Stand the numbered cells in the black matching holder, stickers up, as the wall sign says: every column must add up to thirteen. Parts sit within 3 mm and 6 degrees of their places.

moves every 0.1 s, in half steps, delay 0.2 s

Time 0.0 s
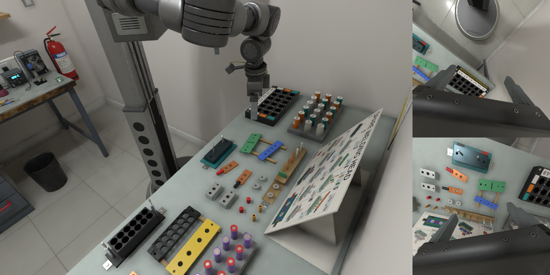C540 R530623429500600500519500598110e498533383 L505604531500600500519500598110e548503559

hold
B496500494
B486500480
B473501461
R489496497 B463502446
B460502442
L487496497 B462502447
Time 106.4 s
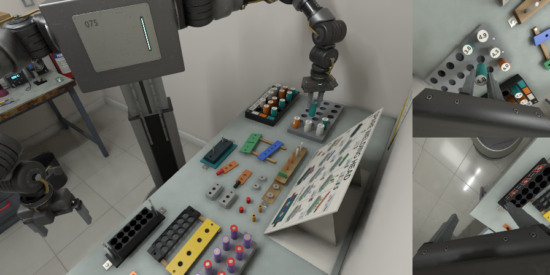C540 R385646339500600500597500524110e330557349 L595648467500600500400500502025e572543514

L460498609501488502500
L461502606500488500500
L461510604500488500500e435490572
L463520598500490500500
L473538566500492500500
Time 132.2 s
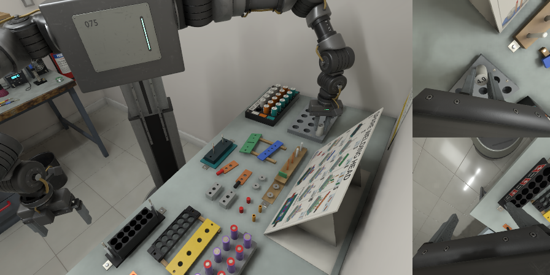C540 R385646339500600500597500524110e330557349 L600667444500600500402500520025e583551481

L500476500
L498452501
L495422504
L487406512500498500500
L463416537500494500500
L438442561502490501500
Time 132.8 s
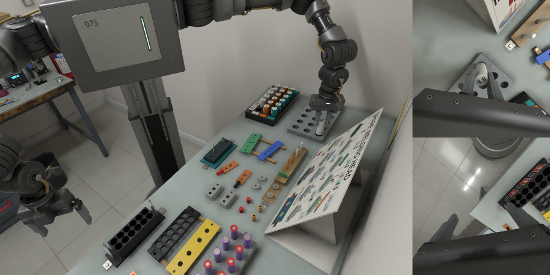C540 R386646339500600500597500524110e330557349 L599656444500600500402500520025e581548491

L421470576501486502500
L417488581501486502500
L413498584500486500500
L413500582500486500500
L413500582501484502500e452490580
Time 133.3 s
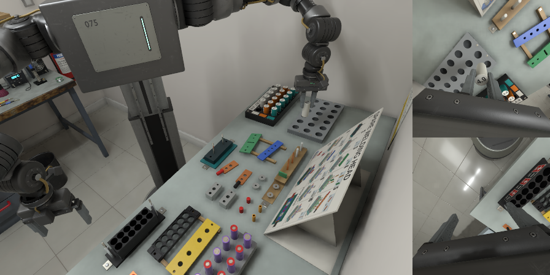C540 R385646339500600500597500524110e330557349 L582645460500600500400500510025e572546514

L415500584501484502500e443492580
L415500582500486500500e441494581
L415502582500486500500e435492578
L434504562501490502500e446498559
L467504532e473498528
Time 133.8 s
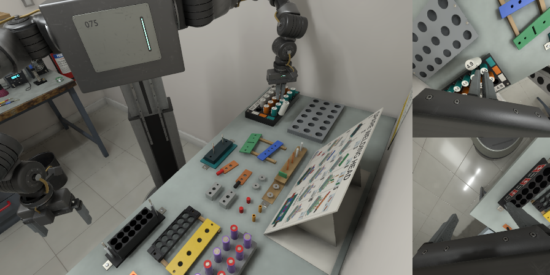C540 R385646339500600500597500524110e330557349 L560646481501600500400501497000e557543534

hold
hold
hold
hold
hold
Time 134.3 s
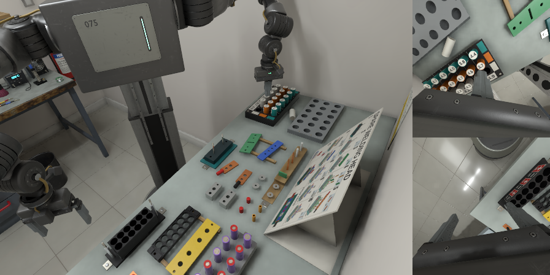C540 R385646339500600500597500524110e330557349 L554646487500600500400500493000e553543538

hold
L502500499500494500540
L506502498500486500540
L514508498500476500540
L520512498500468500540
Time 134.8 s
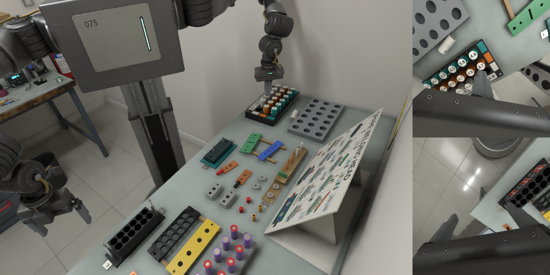C540 R385646339500600500597500524110e330557349 L554646487500600500400500491000e553543538

L531516498500464500540
L538522496500464500540
L548526495500464500535e512520490
L553530496500464500500e511526489
L557532495499464498500
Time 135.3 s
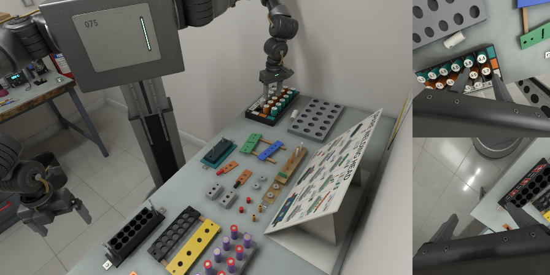C540 R385646339500600500597500524110e330557349 L561650486500600500407500463065e556546535

L559532494499464498500
L559530494500466500500
L553530496500466500500
L549524497500464500500
L543520498501464498500e510518485
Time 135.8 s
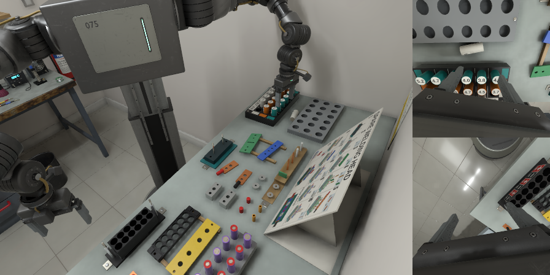C540 R385646339500600500597500524110e330557349 L576659485499600500423499436078e561551530

L532516497499464498500e507518488
L522516498500466500500e506516490
L513534501500474500500e508522485
L508554498500484500500e509532481
L504560499499492498500e504540484
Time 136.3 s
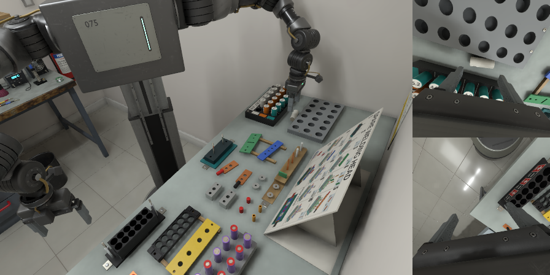C540 R385646339500600500597500524110e330557349 L584664485500600500447500415078e564555526

L504550501e481566505
L501536502e467574517
L496524499e467568515
L496512499e481538507
Le492516502
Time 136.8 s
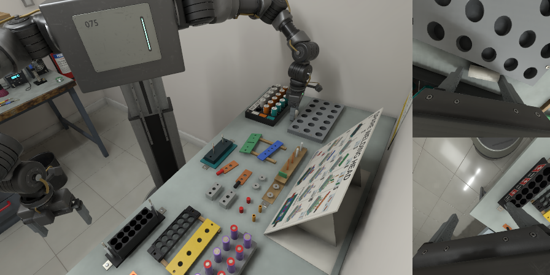C540 R385646339500600500597500524110e330557349 L585676485500600500452500413078e559570526

hold
L500500500
hold
L500500500
L501500496
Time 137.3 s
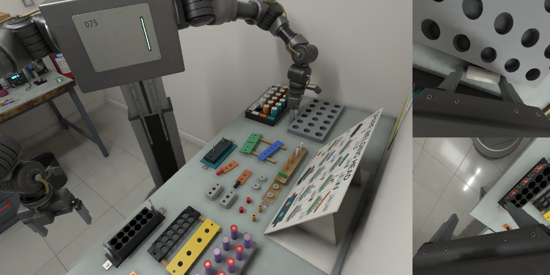C540 R385646339500600500597500524110e330557349 L585677484500600500451500413078e558572527

L500500494501500502460
L500500494501500502460
L501498498500500500460
L500498500500500500460
L500498500500500500490
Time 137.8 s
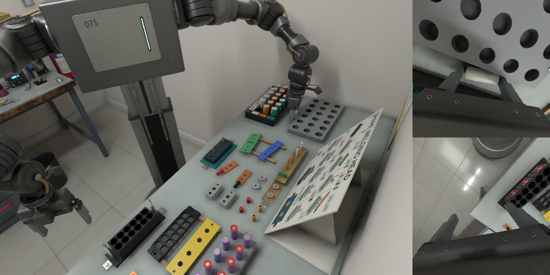C540 R385646339500600500597500524110e330557349 L585678483500600500451500413065e559572526

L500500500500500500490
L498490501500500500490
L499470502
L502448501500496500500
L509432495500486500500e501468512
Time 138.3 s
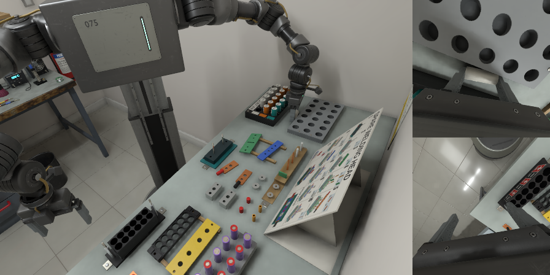C540 R385646339500600500597500524110e330557349 L585676484500600500451500413064e559570527

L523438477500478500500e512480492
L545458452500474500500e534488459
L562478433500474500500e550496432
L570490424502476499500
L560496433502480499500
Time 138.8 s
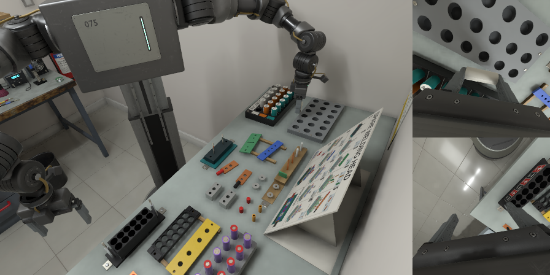C540 R385646339500600500597500524110e330557349 L591663478500600499465499406065e565565521

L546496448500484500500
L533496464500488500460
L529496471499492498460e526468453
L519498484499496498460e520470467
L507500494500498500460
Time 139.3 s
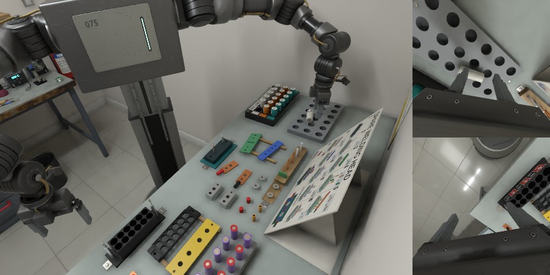C540 R385646339500600500597500524110e330557349 L605662464500600500480500402055e575561505

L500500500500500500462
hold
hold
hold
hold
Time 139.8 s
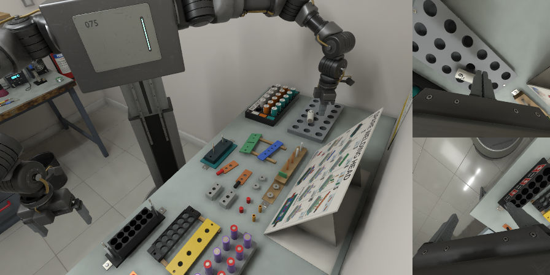C540 R385646339500600500597500524110e330557349 L606662463500600501481501402000e576559503

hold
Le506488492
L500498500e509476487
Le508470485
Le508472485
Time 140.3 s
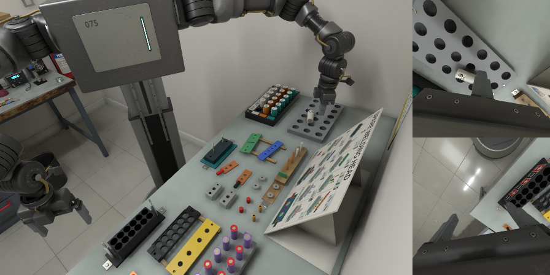C540 R385646339500600500597500524110e330557349 L606662463500600501481501402000e577556502

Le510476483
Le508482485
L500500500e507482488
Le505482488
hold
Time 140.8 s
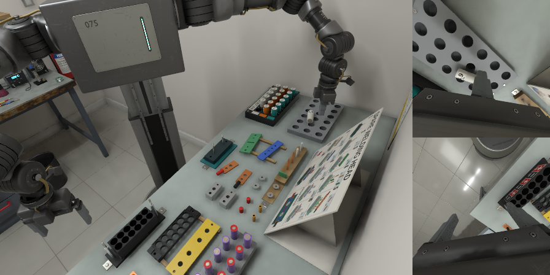C540 R385646339500600500597500524110e330557349 L606662462500600501481501402000e579550498

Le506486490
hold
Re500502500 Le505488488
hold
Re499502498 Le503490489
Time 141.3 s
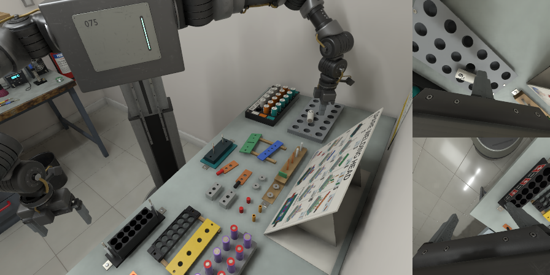C540 R385646339500600500597500524110e330557349 L606662463500600501481501402000e580547496

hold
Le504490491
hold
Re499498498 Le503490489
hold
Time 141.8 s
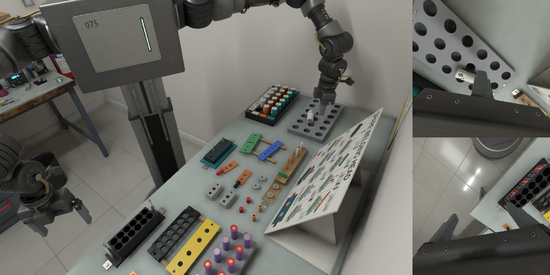C540 R385646339500600500597500524110e330557349 L606662462500600501481501402000e580545494

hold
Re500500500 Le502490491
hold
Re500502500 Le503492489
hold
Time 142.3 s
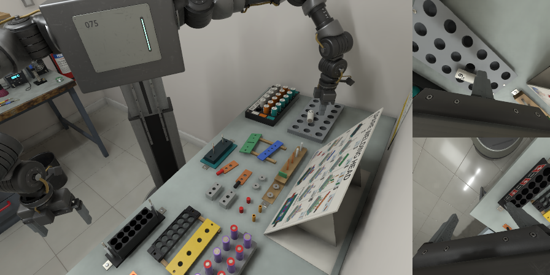C540 R385646339500600500597500524110e330557349 L606662462500600501481501402000e581543492

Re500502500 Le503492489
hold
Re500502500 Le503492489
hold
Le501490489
